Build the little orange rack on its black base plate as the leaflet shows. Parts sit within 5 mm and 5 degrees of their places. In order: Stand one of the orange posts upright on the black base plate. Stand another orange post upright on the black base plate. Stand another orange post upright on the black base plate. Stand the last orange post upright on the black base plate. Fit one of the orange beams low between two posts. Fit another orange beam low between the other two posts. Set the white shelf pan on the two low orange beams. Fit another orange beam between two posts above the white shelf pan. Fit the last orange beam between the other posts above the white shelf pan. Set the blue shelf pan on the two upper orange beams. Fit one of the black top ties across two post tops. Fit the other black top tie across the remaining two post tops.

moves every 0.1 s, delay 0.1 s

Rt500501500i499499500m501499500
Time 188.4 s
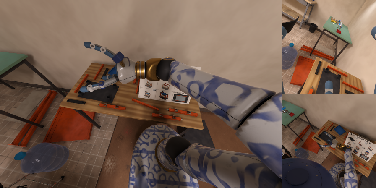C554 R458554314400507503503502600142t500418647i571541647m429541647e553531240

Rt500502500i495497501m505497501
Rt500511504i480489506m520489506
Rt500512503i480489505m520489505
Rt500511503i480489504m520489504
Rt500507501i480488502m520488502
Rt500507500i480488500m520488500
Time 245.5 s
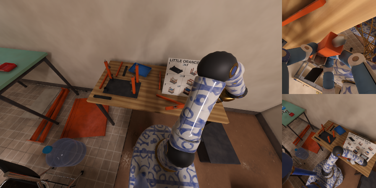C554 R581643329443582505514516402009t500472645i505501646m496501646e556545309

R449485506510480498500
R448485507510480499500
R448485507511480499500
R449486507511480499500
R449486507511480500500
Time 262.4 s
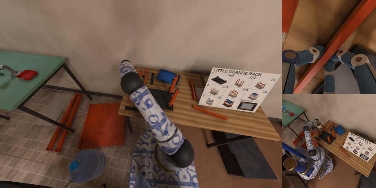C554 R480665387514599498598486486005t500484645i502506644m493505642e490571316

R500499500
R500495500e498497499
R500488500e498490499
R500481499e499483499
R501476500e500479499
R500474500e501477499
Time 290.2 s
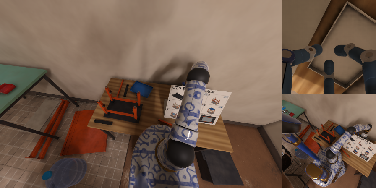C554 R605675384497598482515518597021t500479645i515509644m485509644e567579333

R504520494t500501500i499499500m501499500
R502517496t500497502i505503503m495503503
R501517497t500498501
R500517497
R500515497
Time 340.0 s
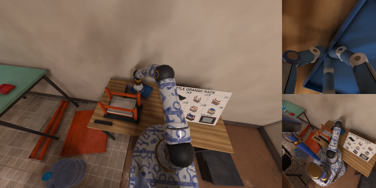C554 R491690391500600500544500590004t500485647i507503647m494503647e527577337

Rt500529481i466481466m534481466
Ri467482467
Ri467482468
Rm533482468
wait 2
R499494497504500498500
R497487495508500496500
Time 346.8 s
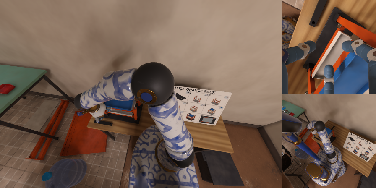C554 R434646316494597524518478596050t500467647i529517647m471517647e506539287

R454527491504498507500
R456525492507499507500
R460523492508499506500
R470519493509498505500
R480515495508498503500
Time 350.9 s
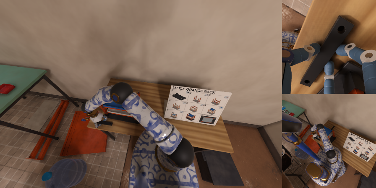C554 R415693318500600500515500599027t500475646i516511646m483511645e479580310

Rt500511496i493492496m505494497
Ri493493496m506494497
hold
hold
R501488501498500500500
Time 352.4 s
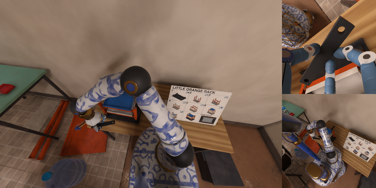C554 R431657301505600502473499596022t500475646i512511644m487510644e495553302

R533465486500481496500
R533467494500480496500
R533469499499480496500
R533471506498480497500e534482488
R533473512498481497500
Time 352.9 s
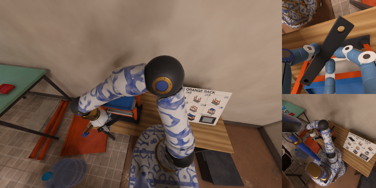C554 R448640297509599505441501581022t500475647i512510644m487510644e512538292

R534475518498481497500
R534477522497481497500
R533481526497481498500
R533485530497480499500
R532489532496481499500i497492498m502493498
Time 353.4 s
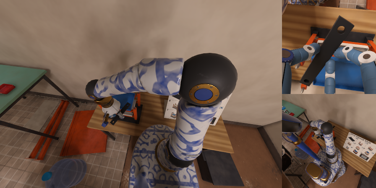C554 R466628308510599504417506555022t500475647i512510644m487510644e528531283

R530493533496481500500
R526499531496481500500
R522504526496483500500
R515507518496486501500
R508507510498490501500
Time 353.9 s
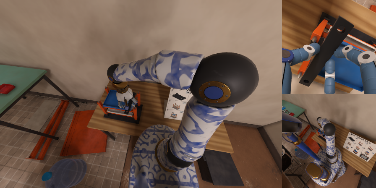C554 R479627323508600500404508526022t500475647i512510645m487510644e535530282

R503505503499495500500e504503508
Ri498491497e503502505
hold
hold
R505501507t500511496i494494496m505495497
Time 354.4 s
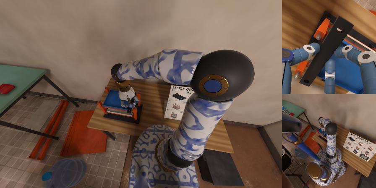C554 R481629326508600498402508517022t500475647i512509645m487510644e537531285

R511502514
R514503518501500500500
R514503517
R511503513501501499500
R507503509
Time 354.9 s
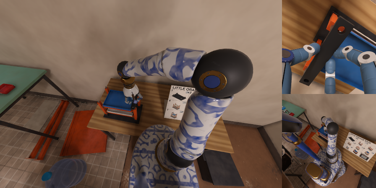C554 R486630333508600499402508517021t500475647i511510644m488510644e539532288

R504504505
R503506503
R501507501
R500508500
R500508500
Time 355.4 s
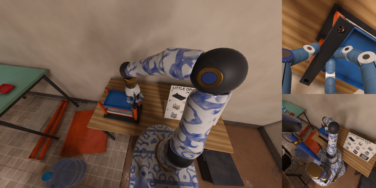C554 R488633335508600499402508518021t500475647i511510644m488510644e539533290

R500508500
R500509500
R500509500
R500506500i496493497m503494497
hold
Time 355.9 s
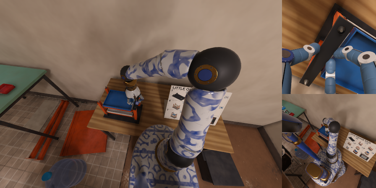C554 R488638335508600499402508518021t500475647i511510644m488510643e539534294

hold
Rt500506498i498496499m501497499
Rt500501500i499500500m500500501
Rt500499500i501500500m499500500
Rt500498500i502501500m499501500
Rt500498500i503501500m498501500
Rt500498499i504501500m497501500
Rt500492500i513505502m488505502
Rt500493500i514505502m487505502
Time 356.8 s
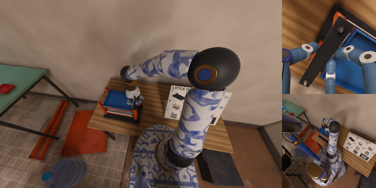C554 R488638335508600499402508518026t500472647i513512644m487512644e539534294

Rt500496500i512504502m488504502
Ri507502501
Rt500501500i504501501m496501501
hold
hold
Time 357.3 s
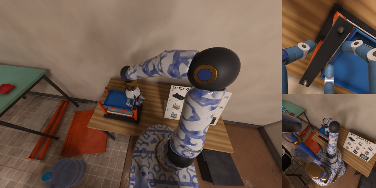C554 R488638335508600499402508518050t500466647i528516647m472516646e539534294

hold
R500491500m499500500
R499482501
R500475504502499502500
R503474510503499505500
R508481519504499506500
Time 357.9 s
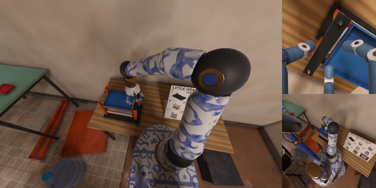C554 R488632336507600500402507518050t500466647i528517647m471516646e539532289

R511491525504499505500
R511498524504499504500
R508501518503499503500
R504501509
hold
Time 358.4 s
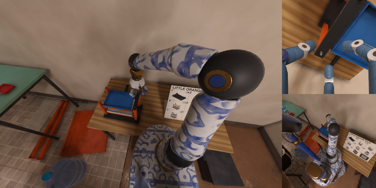C554 R492627347498600506401497516050t500466647i528517647m471516646e542531287

hold
R500500500
hold
B500505500
B501514500
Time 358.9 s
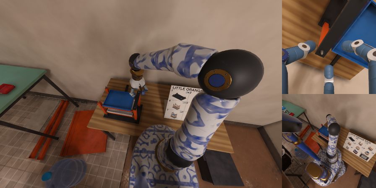C554 R492627348498600507401497516050t500466647i528517647m471516646e542532287

B502525500
B503534500
B504541500
B504547500
B504549500
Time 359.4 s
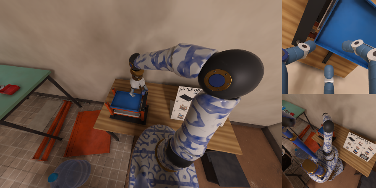C554 R492627348498600507401497516050t500466647i528517647m471516646e542532287

B504550499
B504548500
B504544500
B503538500
B502529500
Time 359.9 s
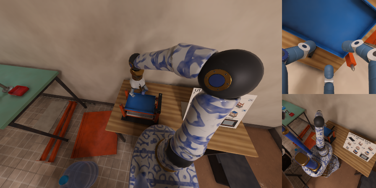C554 R492627348498600507401497516050t500466647i528517647m471516646e545532287

B502520500
B501510500
hold
hold
hold
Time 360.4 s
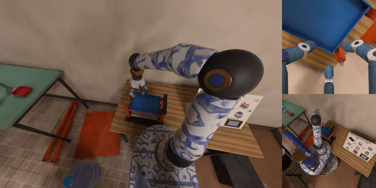C554 R492627348498600507401497516050t500466647i528517647m471516646e542532287

hold
R503503509500500501500
R507507520501499502500
R511512530501499502500
R514517535501499502500
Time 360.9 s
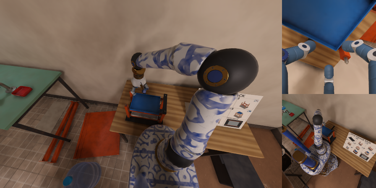C554 R494629354496600507401495515050t500466647i528517647m471516646e544533291

R515522538
R514526539500498501500
R512530537499498500500
R510534534499499499500
R508538529498499498500
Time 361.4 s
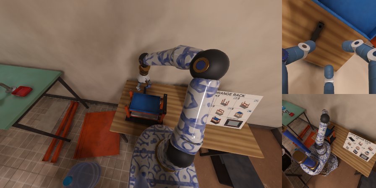C554 R501643373495600505401494513050t500466647i528517647m471516646e549544309

R506542523497499497500
R503542516497499497500
R501540509498499497500
R500532504499499498500
R499523501
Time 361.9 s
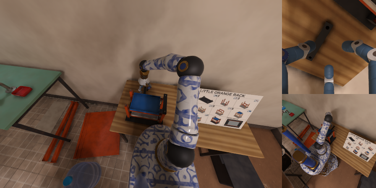C554 R503664382499600500401499511050t500466647i528517647m471516646e547559326

R500512500
hold
hold
hold
R501507506e501509506
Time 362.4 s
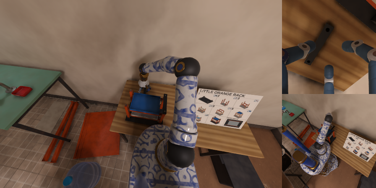C554 R503669383500600500401500511050t500466647i528517647m471516646e546562329

R502516514e500518512
R503523520500501499500e498524516
R503525522e496527516
R503525520e496526514
R503523517e496523511
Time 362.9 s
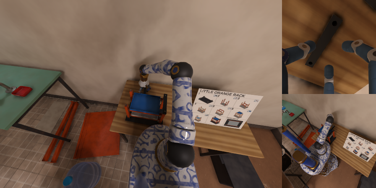C554 R504677390501600499401501511050t500466647i528517647m471516646e545572335

R502518511
R501516506
R501516503
R500516502
R500515501
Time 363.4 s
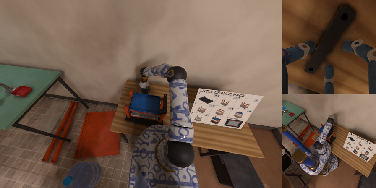C554 R505689396501600499401501511050t500466647i528517647m471516646e543581339

R500513500
R500508499
R500503500
hold
hold
Rt500503500i498499500m502499500
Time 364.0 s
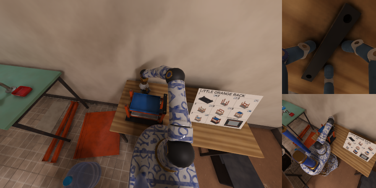C554 R504693396500600500401500511050t500466647i529516646m471516646e543585340

Rt500505500i496498500m504498500
Rt500505500
Rt500505500m504498500
Rt500505500i496498500m504498500
Rt500505500
Rt500506499i496498500m504498500
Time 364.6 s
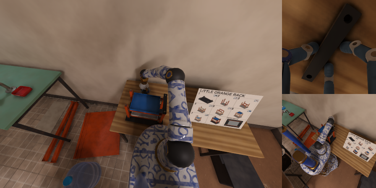C554 R505693396501600500401501511040t500472647i525515646m476514646e543585340

Rt500506499i496498500m504498500
Rt500501499i496498500m501499500
Ri496498500m499500500
Ri496497500
Ri496497500
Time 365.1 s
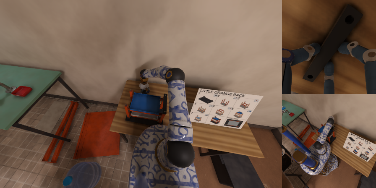C554 R504693396501600500401501511034t500475647i522513647m478513647e543585340

Rt500500501i496497500
R501501500t500503499i496498498m504497498
Rt500508497i492495496m509495496
Rt500511496i490493495m513493495
Rt500510496m510493496
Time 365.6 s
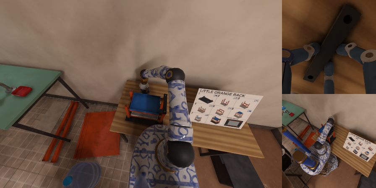C554 R505693396501600500401501511030t500475646i518512646m480512645e543585340

Rt500510496i493493496m505494498
Ri495493497m502494499
Ri496492497m501494499
hold
R500498500i493494497m506494497
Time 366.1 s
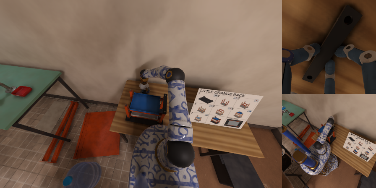C554 R505693396501600500401501511025t500476646i514511645m485511644e543585340

R499489500499500498500
R498477500499500496500
R498468500499500495500
R498462499499500495500
R497456496498500497500
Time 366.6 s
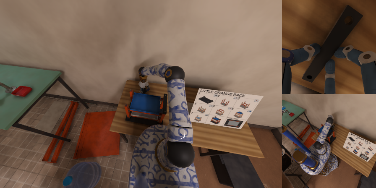C554 R504685396505600499401505511023t500476646i512511644m486511644e540580339

R495452492497501498500
R494451489497501499500
R491451487497501500500i496493496m504494497
R489452484497501500500
R487453481497500499500e498479486
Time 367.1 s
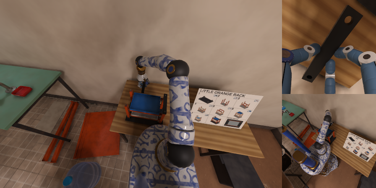C554 R501660391509600495401509512022t500476646i512511644m487511644e539567332

R484456478497500499500i497493497
R482459476
R479463472498501500500
R476467469
R474473466499501500500
